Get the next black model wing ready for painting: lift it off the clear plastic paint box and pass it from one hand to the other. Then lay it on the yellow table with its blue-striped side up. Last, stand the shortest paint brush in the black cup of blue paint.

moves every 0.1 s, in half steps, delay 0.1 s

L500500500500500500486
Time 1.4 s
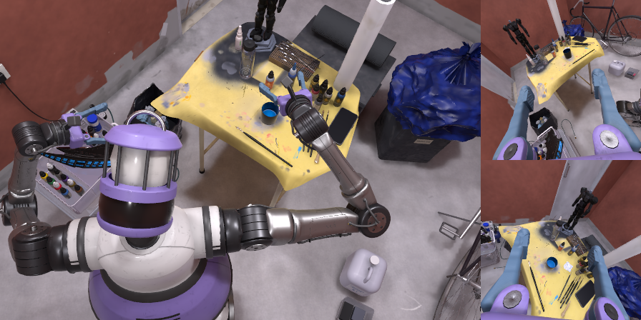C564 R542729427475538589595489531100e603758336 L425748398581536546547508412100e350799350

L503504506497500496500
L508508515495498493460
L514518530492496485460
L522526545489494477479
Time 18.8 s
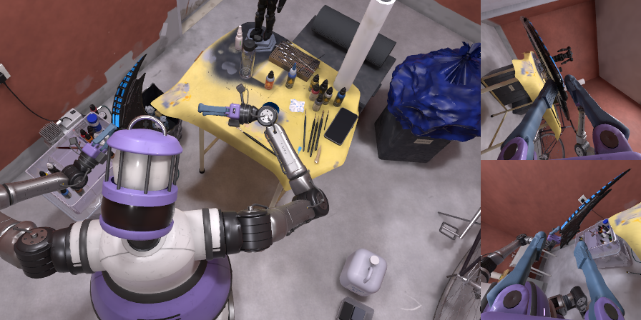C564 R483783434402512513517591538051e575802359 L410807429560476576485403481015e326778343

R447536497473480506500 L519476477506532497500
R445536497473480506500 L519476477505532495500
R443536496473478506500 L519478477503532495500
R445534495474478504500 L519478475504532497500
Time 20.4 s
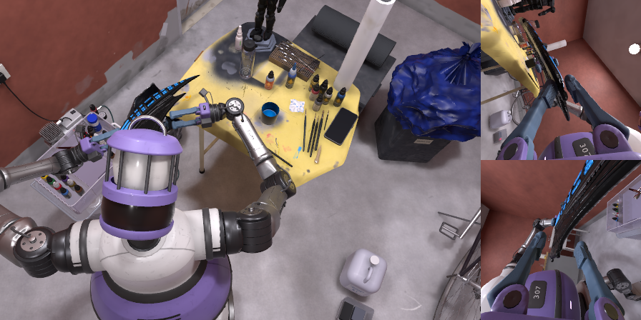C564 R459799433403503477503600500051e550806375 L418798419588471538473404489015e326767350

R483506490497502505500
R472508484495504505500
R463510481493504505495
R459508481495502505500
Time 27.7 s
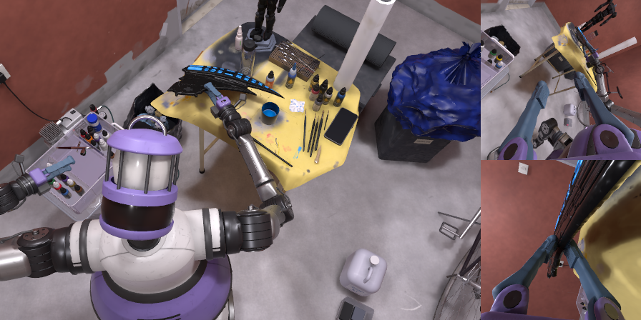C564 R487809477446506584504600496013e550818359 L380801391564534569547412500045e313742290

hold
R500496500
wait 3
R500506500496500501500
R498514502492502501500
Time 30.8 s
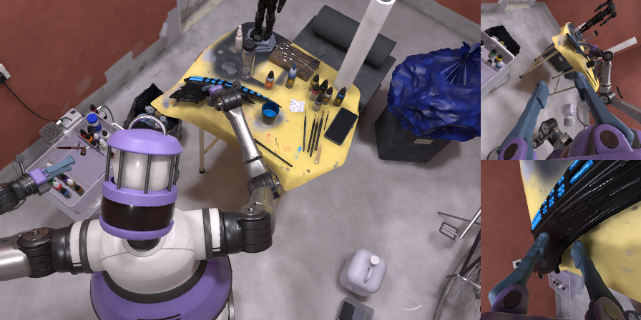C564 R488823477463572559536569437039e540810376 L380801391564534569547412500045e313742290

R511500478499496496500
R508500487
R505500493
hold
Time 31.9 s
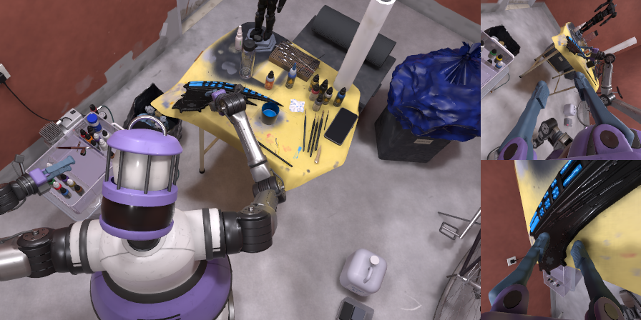C564 R491823472464574557539567437039e543811373 L380801391564534569547412500045e313742290

hold
hold
R502492498500498498500
R503482495502498498500
R509466491506496497500
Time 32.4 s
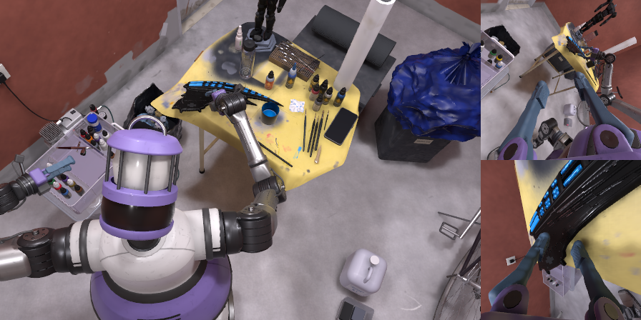C564 R491822472464574557540567438039e544811373 L380801391564534569547412500045e313742290

R516454486507494495500
R528444484511492490500
R542440482515492488500
R562442481518494483500
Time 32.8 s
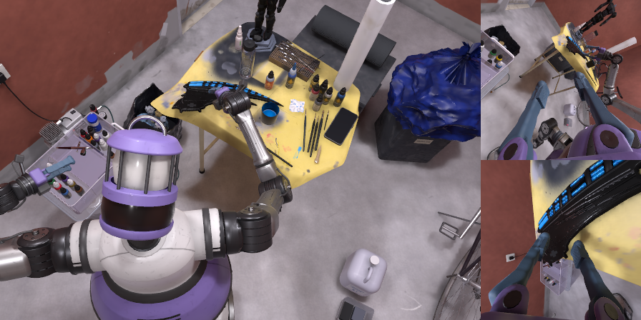C564 R496812469466572561547569445039e548809373 L380801391564534569547412500045e313742290

R576446482519494479500
R584456478517494477500
R590466476513494476496
R593478475509494475500
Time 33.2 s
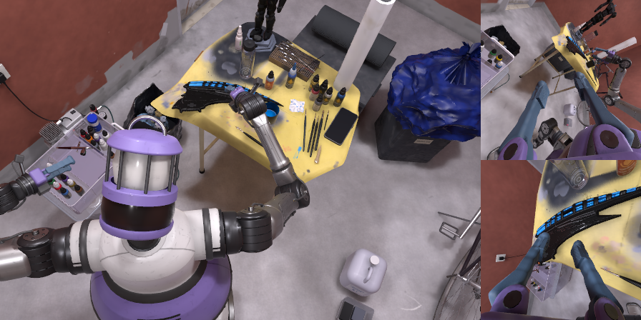C564 R513801464474568569560567456039e562806368 L380801391564534569547412500045e313742290

R597484475507496475493
R599488474507498475500
R600490476507496475500
R598492481503496475500
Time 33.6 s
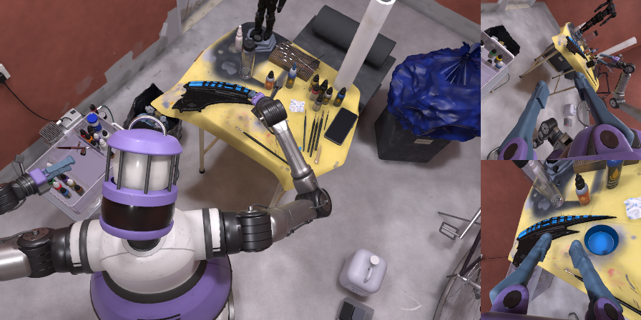C564 R535797458485568572573557462032e577799359 L380801391564534569547412500045e313742290

R599494486499496476497
R600498496495496476500
R603500504491494477500
R604502508489494479500
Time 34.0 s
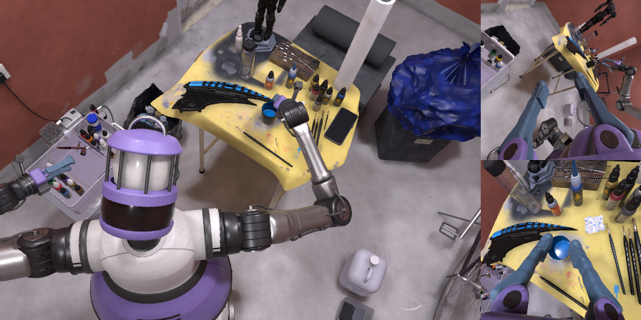C564 R557796456495571570584542464029e589791350 L380801391564534569547412500045e313742290

R604502510489496479500
R604502510487496478500
R603504512487494478496
R601504513487494480500
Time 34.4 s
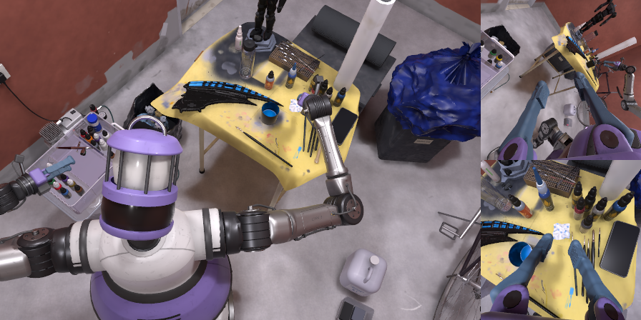C564 R580797458504577563591524465029e594781349 L380801391564534569547412500045e313742290

R594508511487496482500
R581518513488496484500
R563530518484496486500
R546544524483498490500
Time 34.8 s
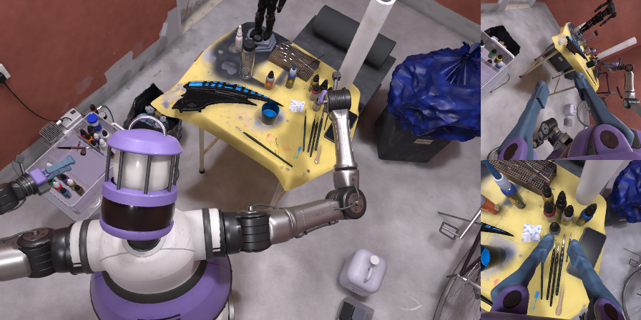C564 R599800461511582556594509468025e595776352 L380801391564534569547412500045e313742290

R532550526481498495500
R521550523481498496500
R515544520486498498500
R508532515490498499500
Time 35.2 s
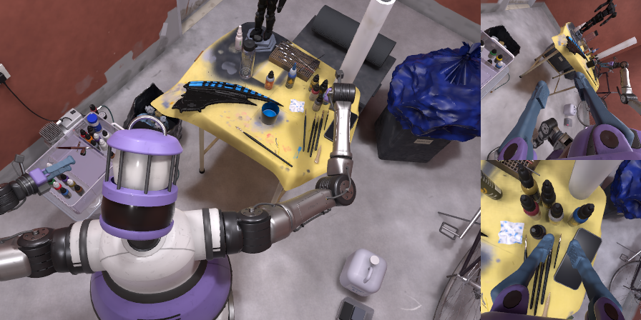C564 R606810466513589544595501469025e589778363 L380801391564534569547412500045e313742290

R503518510494498499500
R503508504
hold
hold
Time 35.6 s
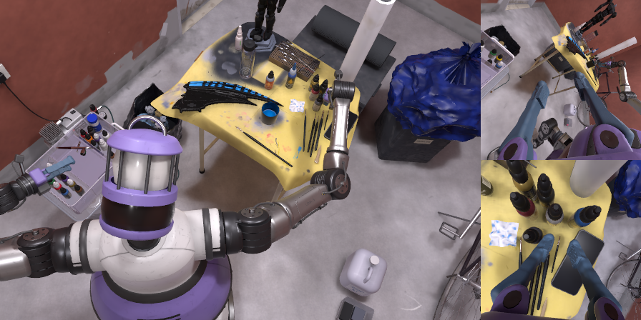C564 R607814467513591540595500470025e586778368 L380801391564534569547412500045e313742290

hold
R500502502500500500497
R500506502500500500491
R503512504
R503518504500500500492
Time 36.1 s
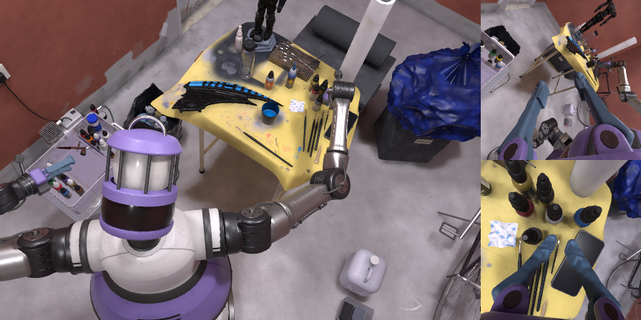C564 R607815468513591540595500470016e586778368 L380801391564534569547412500045e313742290

R503522506
R503524506
R503524506500498500500
R503524506500498500492
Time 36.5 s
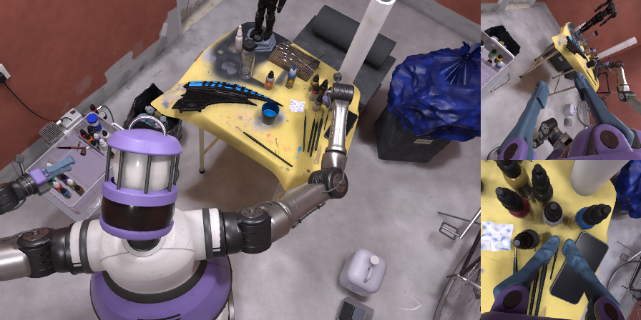C564 R608820469513591540596500470008e584779369 L380801391564534569547412500045e313742290

R503524504
R502522502
R500520502
R500518500
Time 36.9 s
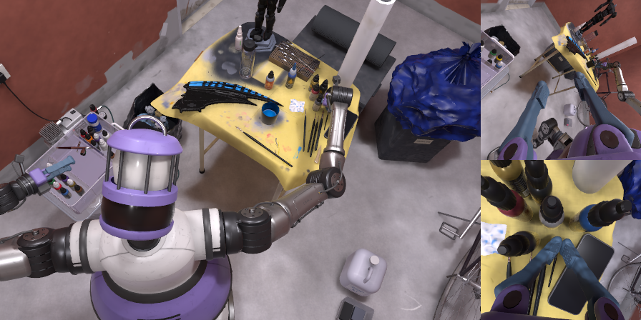C564 R608825470512591540596500471000e583780370 L380801391564534569547412500045e313742290

R500512500
R500508500
hold
hold
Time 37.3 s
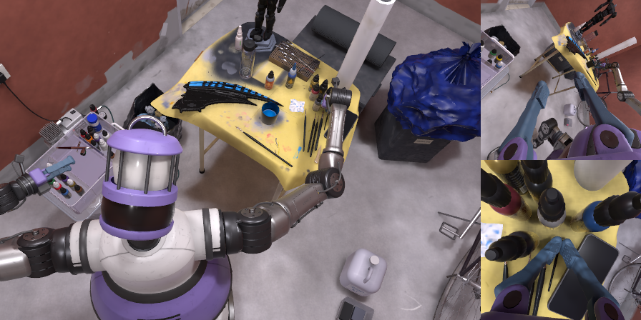C564 R608827470512591540596500471000e583781370 L380801391564534569547412500045e313742290

hold
R500502500
R500506500
R500510500
R500508500
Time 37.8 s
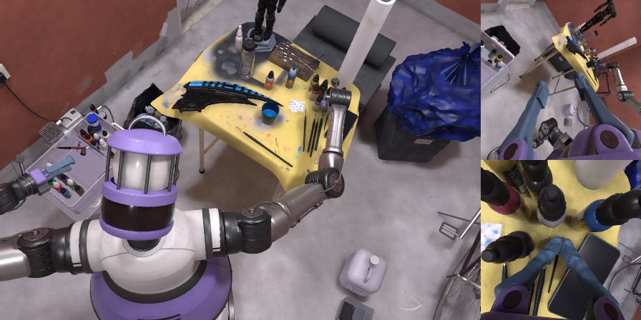C564 R608828470512591540596500471000e583781370 L380801391564534569547412500045e313742290

R500508500
R500508500
R500508500
R500508500
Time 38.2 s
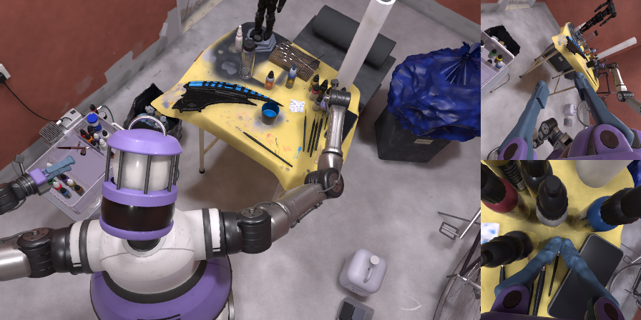C564 R608829470512591540596500471000e582782370 L380801391564534569547412500045e313742290

R500512498
R499514496496498501500
R496516488492496503500
R491518481486496504500
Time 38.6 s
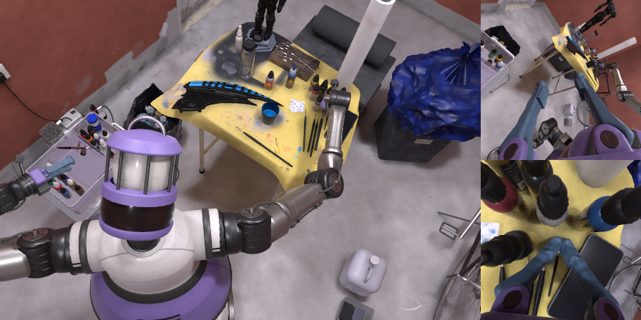C564 R608829470512591540596500472000e582782370 L380801390564534569547412500045e313742290

R490518473482494504500
R488520469480492505500
R487520467480490505500
R485520468478488505500
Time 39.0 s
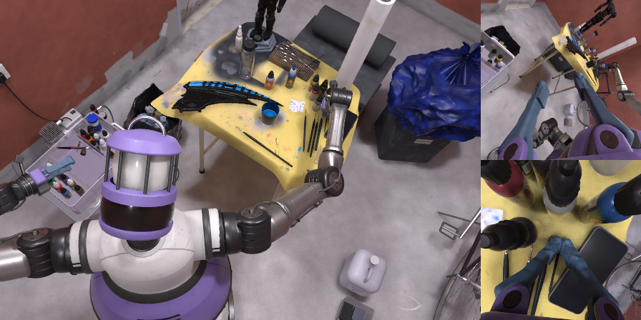C564 R606830465508595531597500477000e582781370 L380801390564534569547412500045e313742290

R485520468478486503500
R484518470478482503500
R484520468478480503500
R484520470480480503500
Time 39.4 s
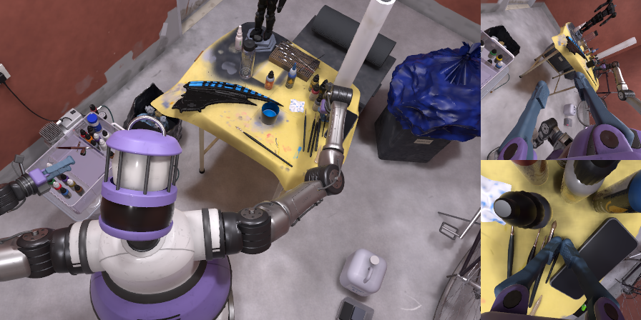C564 R603830459503598519599500488000e582779372 L380801390564534569547412500045e313742290

R486518470482480500500
R486518470486480500500
R486518470488480502500
R488516469490480501500
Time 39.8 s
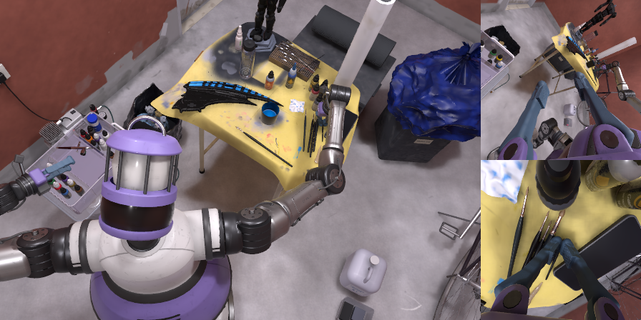C564 R600830454501600509600499503000e583779371 L380801390564534569547412500045e313742290

R488516469494480501500
R488516469496478501500
R490516469494478501500
R490516469494480501500
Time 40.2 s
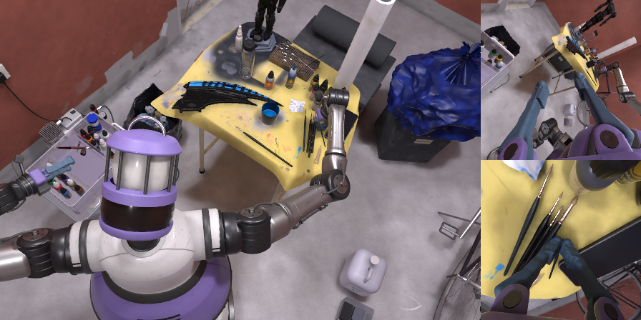C564 R598830449499600507598499518000e586779367 L380801390564534569547412500045e313742290

R492516469496478501500
R496516470496476501500
R500516472496476501500
R502518471496476501500
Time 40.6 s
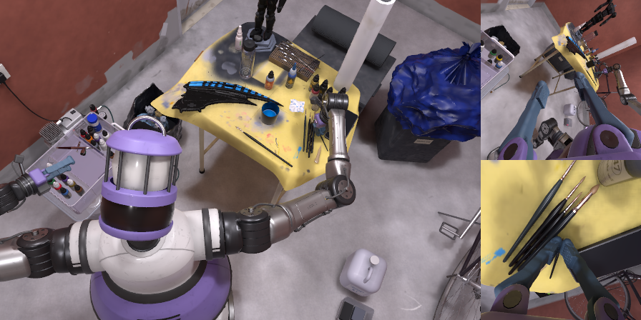C564 R596830443499600505594500534000e589779362 L380801390564534569547412500045e313742290

R504518471496474501500
R508518471496474501500
R510518470498476500500
R512518470498476498500
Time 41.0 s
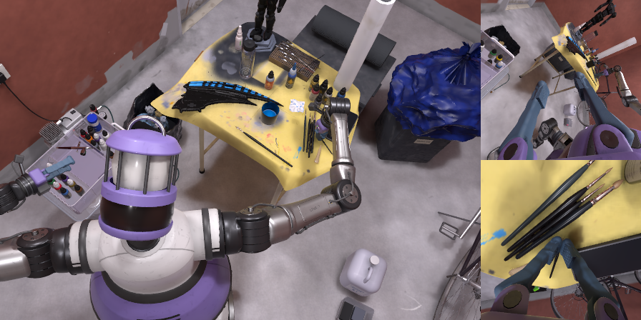C564 R597830439498600504586500551000e593777357 L379801390564534569547412500045e313742290

R512518472496474501500
R515518474496474501500
R517518475498476500500
R519518475498478500500
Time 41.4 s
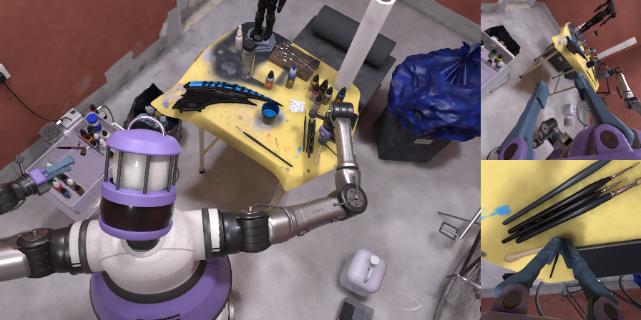C564 R599830434497600504575499566000e596775352 L379801391564534569547412500045e313742290

R521516475496478499500
R523516477498480498500
R523518479498484500500
R522518481498488500500
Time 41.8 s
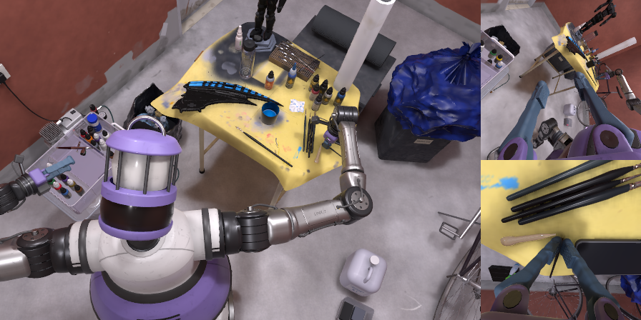C564 R603830430497600503564499577000e598771349 L379801390564534569547412500045e313742290

R518518483498490500500
R516518486498492500500
hold
hold
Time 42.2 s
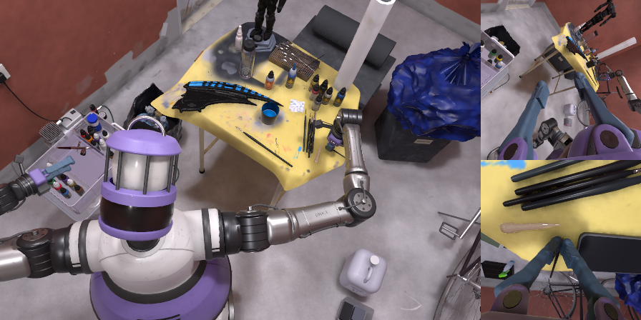C564 R605830428497600503559499581000e599769347 L379801390564533569547412500045e313742290

hold
R504506497
R503508495
R504502497
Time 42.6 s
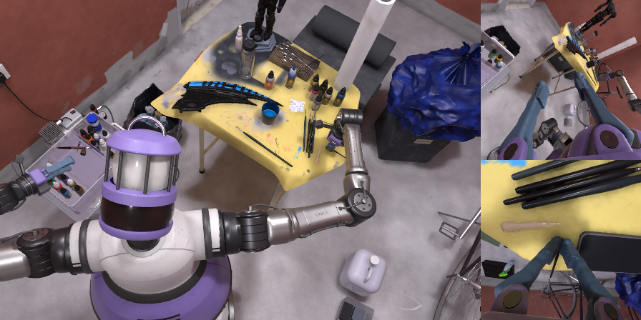C564 R605830428497600503558500581000e599769347 L380801391564534569547412500045e313742290

R503492495500500502500
R505480495503500506500
R511472492507500509507
R518478485510500517500
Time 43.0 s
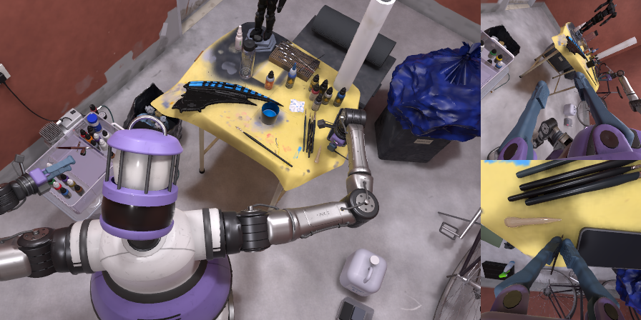C564 R607828427494600504559500581000e600767345 L380801391564534569547412500045e313742290

R524486481515500522509
R527494478518500528500
R529500478520498530505
R532504480522500529500
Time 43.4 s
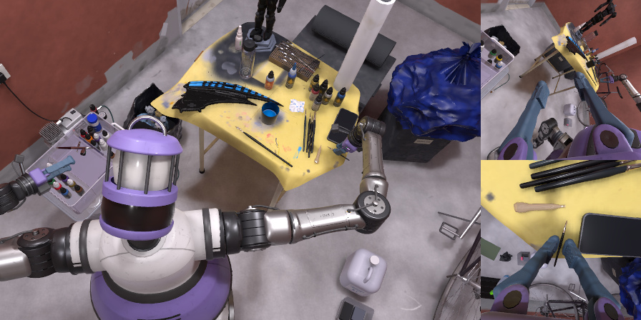C564 R612825422477596516558501581011e604756339 L380801391564534569547412500045e313742290

R533504477520502532505
R533502477520500532500
R533504477522500529503
R530504480520500528500
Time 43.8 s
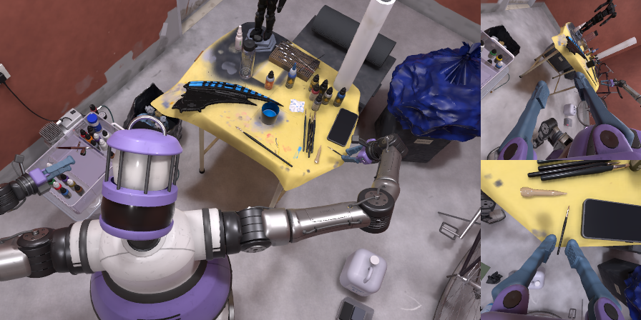C564 R619826417456585531558501581020e604748337 L380801391564534569547412500045e313742290

R524504481517500524500
R516502486513500518500
R511502490508500511500
hold
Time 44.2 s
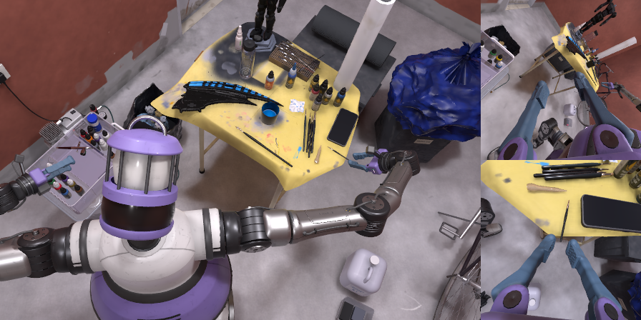C564 R624826413444572540558500581020e604756337 L380801391564534569547412500045e313742290

R500502500500500502500
R500500500
hold
hold
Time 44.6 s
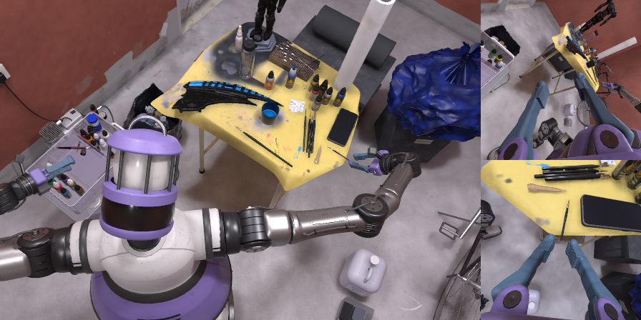C564 R625826413443571541558501581020e604759337 L380801391564534569547412500045e313742290

R498502500
R496504503
R493506505
R489508508500502500500
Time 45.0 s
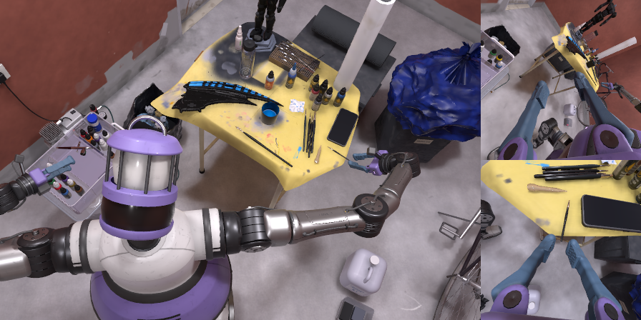C564 R624827413443571541558501581020e604758337 L380801391564534569547412500045e313742290

R487512508
R487514510502502500500
R487512510502502500500
R489510508500502500500
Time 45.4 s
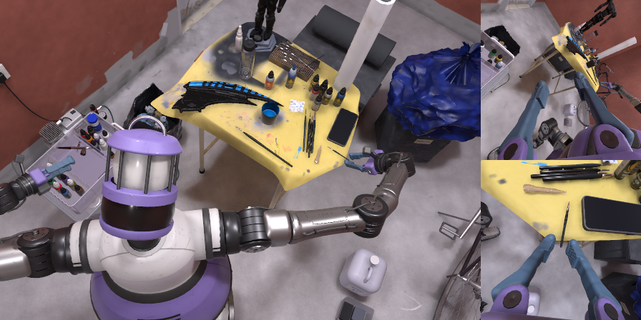C564 R621830415444571542560500580020e604759337 L380801391564534569547412500045e313742290

R493506505500502500500
R497504505
R498502502
hold
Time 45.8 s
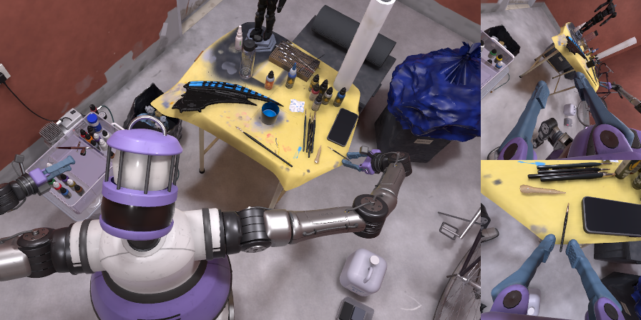C564 R620831416444571542560500580021e604759337 L380801391564534569547412500045e313742290

R498502500500500500479
hold
hold
hold
hold
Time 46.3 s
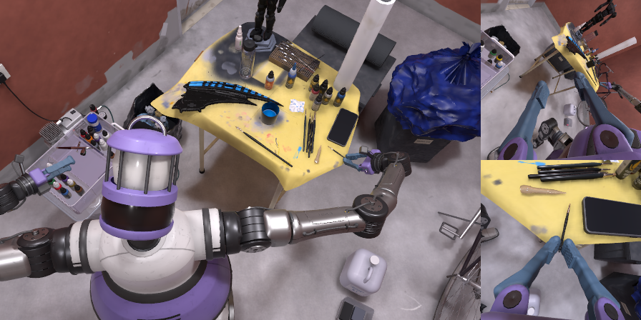C564 R620831416444571542560500580004e604759337 L380801391564534569547412500045e313742290

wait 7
R500496500
R500488500
R495478505
R489470510
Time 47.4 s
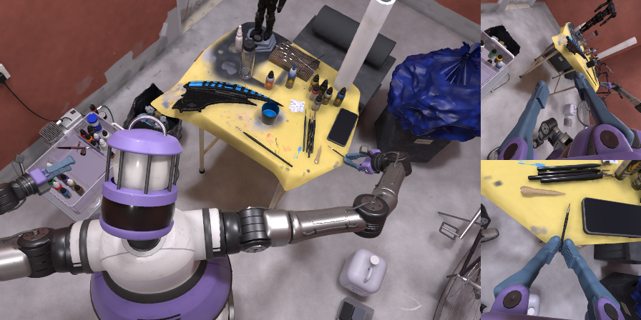C564 R620830417444571542560500580004e604757337 L380801391564534569547412500045e313742290

R480466513498496498500
R474462518497492496500
R466460521495484491500
R463460521492478487500
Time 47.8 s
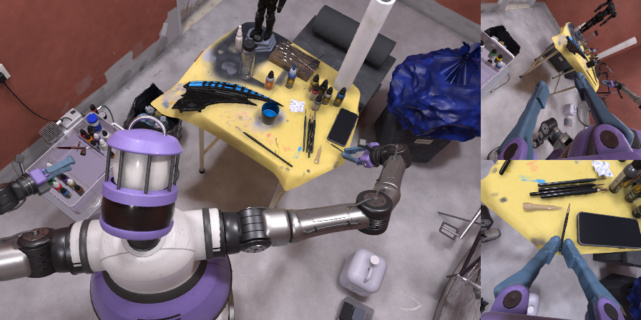C564 R616823419444573540558500581004e604751337 L380801391564534569547412500045e313742290

R463462521492474485500
R463464521492472483500
R463464523491472481500
R461466524491472479500
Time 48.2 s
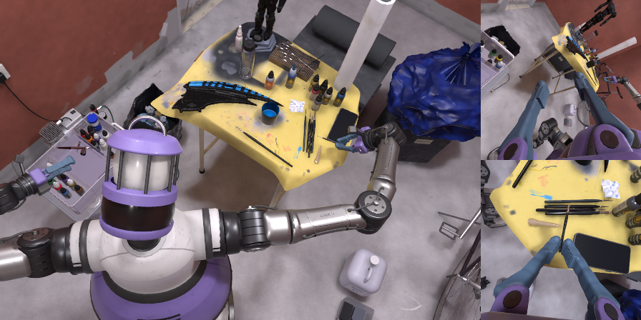C564 R607814424446581525541499591004e604756339 L380801391564534569547412500045e313742290

R461468524493472477500
R461468524495472476500
R459468524495472476500
R459470526497472476500
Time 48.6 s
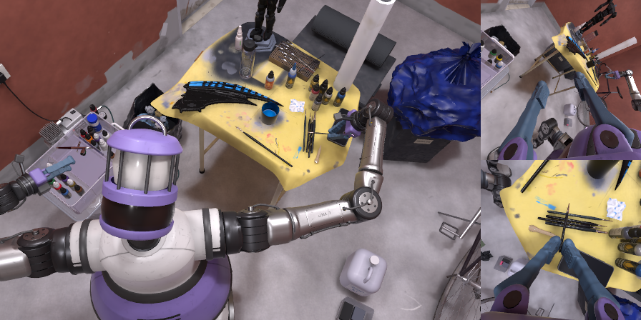C564 R599806430457590510521499598004e600764347 L380801391564534569547412500045e313742290

R459472528497472476500
R459474528498474474500
R457474528500474474500
R455476528503474475500
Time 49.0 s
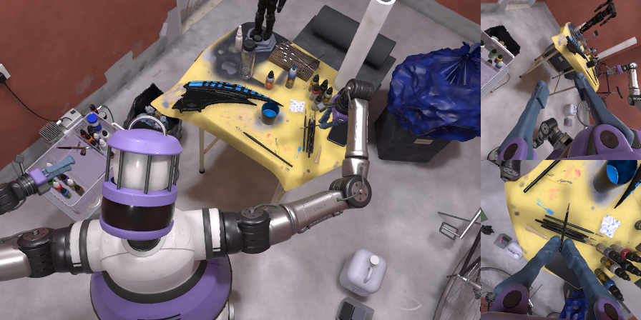C564 R590800436474597500500500600004e596766358 L380801391564534569547412500045e313742290

R456478530503476475500e483484537
R458480530503476475500e486472532
R458482530507476475500
R456484532509478475500
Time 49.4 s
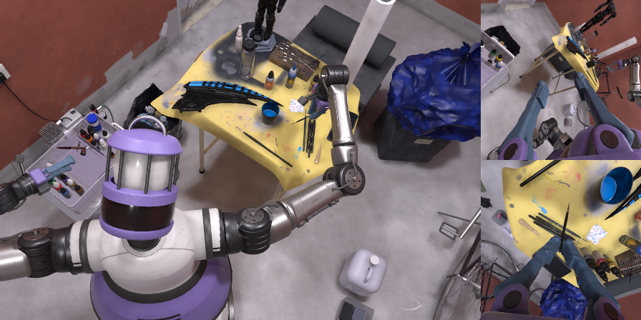C564 R580795442494600499481500598004e591763366 L380801391564534569547412500045e313742290

R454486533509478475500e480488531
R452488533509478475500e478486533
R452490533511478474500
R452492535511480474500
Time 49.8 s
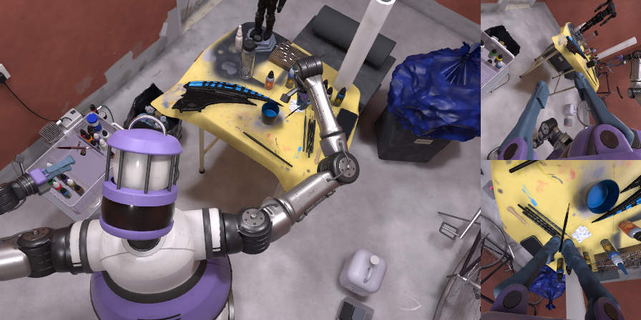C564 R570792449513599506464499593004e587761373 L380801391564534569547412500045e313742290

R453494537513480474500
R452496535513482476500
R456498530513484478500
R463500527512486482500
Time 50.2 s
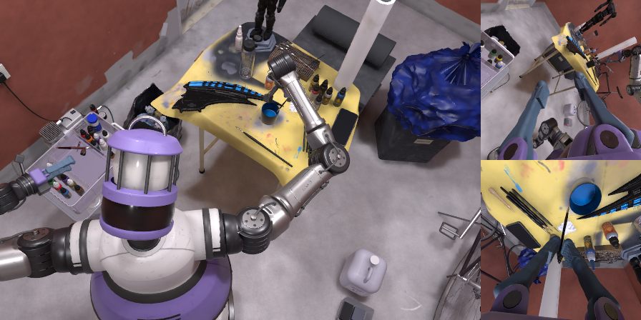C564 R560790457530594517451500587004e581762380 L380801391564534569547412500045e313742290

R474500520508490487500
R484500512505494491500
hold
hold
